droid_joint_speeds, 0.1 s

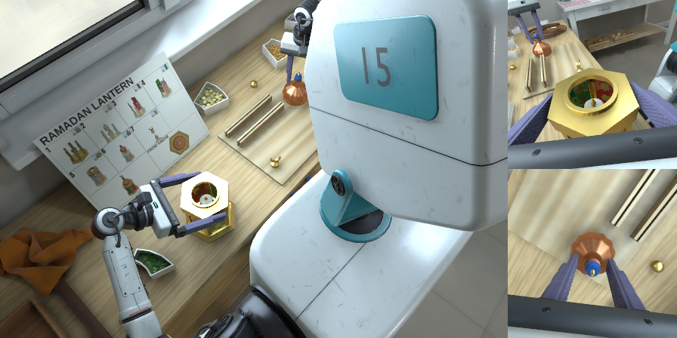R joints 87 53 -102 59 -84 77 -114, 545 -465 90, 0 0 -100, 87 49 0, 50. L joints 22 25 -20 94 -85 90 -71, 400 45 134, -20 -89 -42, -98 21 0, 128. Torso joints 386. Base. Camera 18 248 978, 37 -35 -86, -69 -72 0

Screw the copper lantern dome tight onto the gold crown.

[0.01, 0.04, 0.00, 0.06, -0.01, 0.00, 0.02, 0.92, 0.00, -0.01, -0.01, 0.01, -0.01, -0.02, 0.01, 0.31, 0.000, 0.000, 0.000, 0.00]
